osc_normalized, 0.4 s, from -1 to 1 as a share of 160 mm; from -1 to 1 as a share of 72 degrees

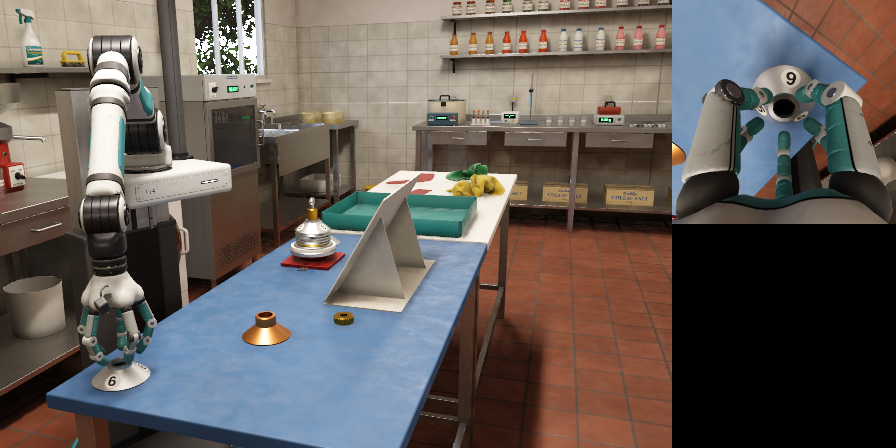R 560 -374 56, 4 -2 -100, -100 1 -4, 54, tips 0 -35 146, 34 -11 147, 20 28 146, -20 29 147, -33 -11 146. Base. Camera 1572 -865 543, -66 71 -24, 73 68 -2

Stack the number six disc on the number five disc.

[0.006, -0.008, -0.117, 0.014, 0.022, 0.000, 0.32, 0.000, 0.000, 0.000, 0.000, 0.000, 0.000, 0.000, 0.000, 0.000, 0.000, 0.000, 0.000, 0.000, 0.000, 0.000, 0.000, 0.000, 0.000]
